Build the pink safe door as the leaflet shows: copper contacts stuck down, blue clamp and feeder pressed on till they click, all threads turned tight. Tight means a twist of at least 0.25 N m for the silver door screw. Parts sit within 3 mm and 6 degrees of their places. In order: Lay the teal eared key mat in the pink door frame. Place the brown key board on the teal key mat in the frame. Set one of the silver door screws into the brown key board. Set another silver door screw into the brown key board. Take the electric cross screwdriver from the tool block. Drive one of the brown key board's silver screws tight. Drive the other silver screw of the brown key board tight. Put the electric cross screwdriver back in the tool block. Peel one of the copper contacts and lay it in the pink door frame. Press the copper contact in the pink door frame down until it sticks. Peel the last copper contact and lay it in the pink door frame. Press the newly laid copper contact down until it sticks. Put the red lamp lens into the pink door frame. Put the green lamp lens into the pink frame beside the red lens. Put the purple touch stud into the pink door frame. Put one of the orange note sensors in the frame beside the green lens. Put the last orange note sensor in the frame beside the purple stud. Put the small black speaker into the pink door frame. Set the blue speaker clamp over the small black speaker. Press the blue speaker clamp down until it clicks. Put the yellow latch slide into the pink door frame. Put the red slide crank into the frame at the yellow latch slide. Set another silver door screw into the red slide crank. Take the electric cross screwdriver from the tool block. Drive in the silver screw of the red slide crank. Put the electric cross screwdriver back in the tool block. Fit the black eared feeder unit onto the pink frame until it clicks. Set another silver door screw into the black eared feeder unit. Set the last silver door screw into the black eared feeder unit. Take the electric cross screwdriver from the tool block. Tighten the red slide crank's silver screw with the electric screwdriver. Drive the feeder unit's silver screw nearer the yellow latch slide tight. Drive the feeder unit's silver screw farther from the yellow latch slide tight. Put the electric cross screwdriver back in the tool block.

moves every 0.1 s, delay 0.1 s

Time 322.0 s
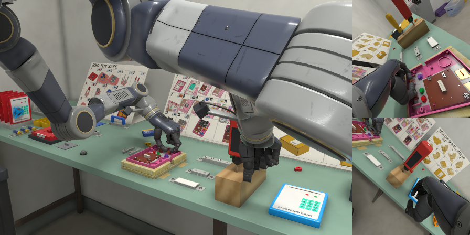C516 R541583401500600500542500591004t518533606i518561608m506544574r490540566l479539559e529515301 L495605496512599495413513547002t518466607i519443608m507455563r490457556l478458551e430564449

L498502500
hold
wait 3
L499501499
L499500499
L499498500
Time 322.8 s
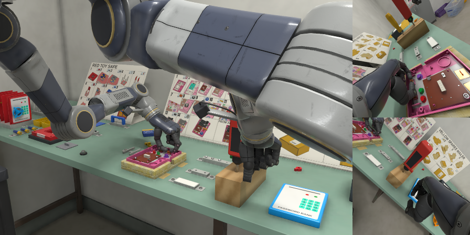C516 R541583402500600500542500591004t518533606i518561608m506544574r490540566l479539559e529515301 L495605496512599494412514546002t517466607i519443608m507455563r490457556l478458551e430564449

hold
L499498500
L498498499
hold
hold
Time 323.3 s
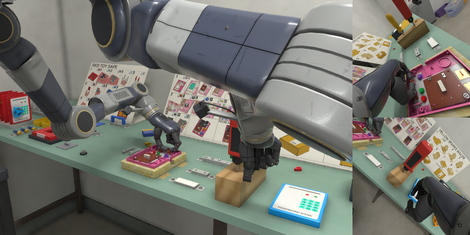C516 R541583401500600500542500591004t518533606i518561608m506544574r490540566l479539559e529515301 L495605496512599494413514546002t517466607i519443608m507455563r490457556l478458551e430564449

hold
L498499499499498500500t501494497i501508496
L496499499498497501500
L497499499498498501500
hold
hold
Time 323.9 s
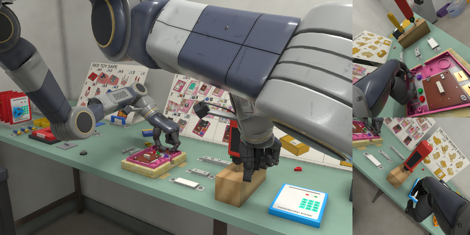C516 R541583401500600500542500591004t518533606i518561608m506544574r490540566l479539559e529515301 L494605496511599492411514544002t518467607i520443608m507455563r490457556l478458551e430564449

hold
L498499500
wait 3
L499500499
L499501499
L499502499
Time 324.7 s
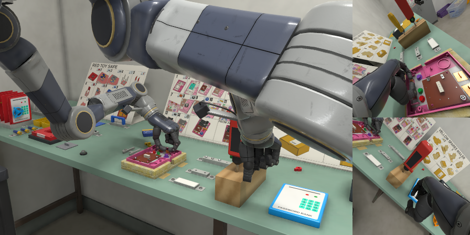C516 R541583401500600500542500591004t518533606i518561608m506544574r490540566l479539559e529515301 L494605495511599492411514544002t518467607i520443608m507455563r490457556l478458551e430565449

L499503499
hold
L498503500499499500500
Le503499498
L499502500500500500500
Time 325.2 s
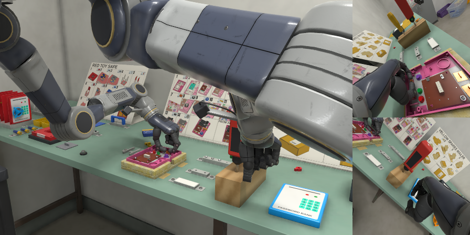C516 R541583401500600500542500591004t518533606i518561608m506544574r490540566l479539559e529515301 L494606495511599491411514543002t518466606i519443608m507455563r490457556l478458551e431564448

L499502499
hold
hold
Lt500497499i500504498
Lt501500500i500501500
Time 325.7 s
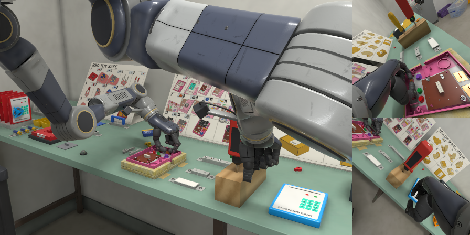C516 R541583401500600500542500591004t518533606i518561608m506544574r490540566l479539559e529515301 L494606495511599491411514543002t518466606i519443608m507455563r490457556l478458551e431564448

Lt500502500i500498500
Lt500503501i500497500
Lt500502500
Lt500501500i500499500
Lt500501500
